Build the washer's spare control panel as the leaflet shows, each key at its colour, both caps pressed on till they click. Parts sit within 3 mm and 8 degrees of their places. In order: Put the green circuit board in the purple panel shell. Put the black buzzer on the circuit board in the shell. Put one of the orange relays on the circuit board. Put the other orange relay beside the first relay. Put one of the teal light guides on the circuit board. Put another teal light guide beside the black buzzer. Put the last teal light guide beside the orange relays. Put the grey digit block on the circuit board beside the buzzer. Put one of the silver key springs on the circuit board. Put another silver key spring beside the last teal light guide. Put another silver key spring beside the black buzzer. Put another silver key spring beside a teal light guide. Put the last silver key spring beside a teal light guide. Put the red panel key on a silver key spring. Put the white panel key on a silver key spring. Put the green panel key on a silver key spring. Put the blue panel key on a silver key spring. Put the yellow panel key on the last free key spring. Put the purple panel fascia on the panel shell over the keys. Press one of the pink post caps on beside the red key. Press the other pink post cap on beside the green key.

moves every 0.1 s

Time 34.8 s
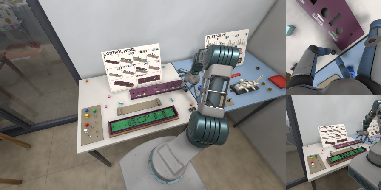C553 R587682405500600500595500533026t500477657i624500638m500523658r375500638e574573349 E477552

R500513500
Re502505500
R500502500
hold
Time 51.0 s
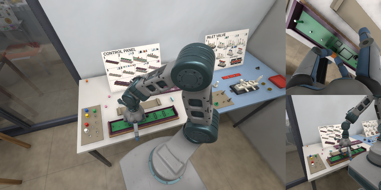C553 R490673331500600500599500516014t500484658i603500653m500517658r397500653e534553312 E477552

R496503502
R496504502
R498505502
R499505501
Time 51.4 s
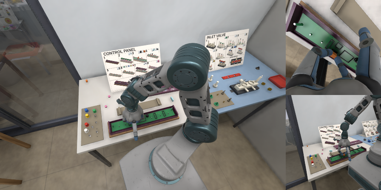C553 R489674332500600499599500516014t500484658i603500653m500517658r397500653e532554314 E477552

R500505500
R500506500
R500505500
hold
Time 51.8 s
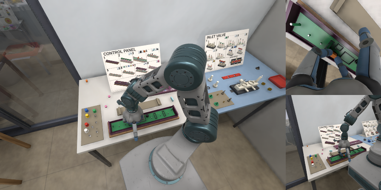C553 R489677332500600500599500516014t500484658i603500653m500517658r397500653e530555314 E477552

hold
hold
Rt500503499m500495498
R500499500t500501500m500499500
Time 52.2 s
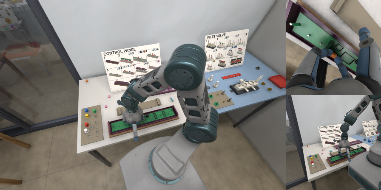C553 R489677332500600500599500516014t500484658i603500653m500517658r397500653e530555314 E477552

Rt500498500m500502500
Rt500496500m500504500
Rt500495499m500504499
Ri503500499r497500499
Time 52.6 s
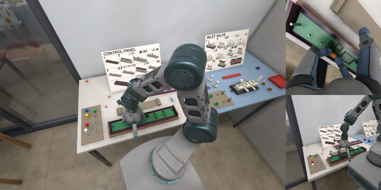C553 R489676332500600500599500516021t500480658i603500653m500520658r397500653e531555314 E477552

Ri507500496r493500496
R500495500t500487500i513500491m500512500r487500491
R500489500t500476500i513500491m500524500r487500491
R500488500t500472501i512500491m500534500r488500491
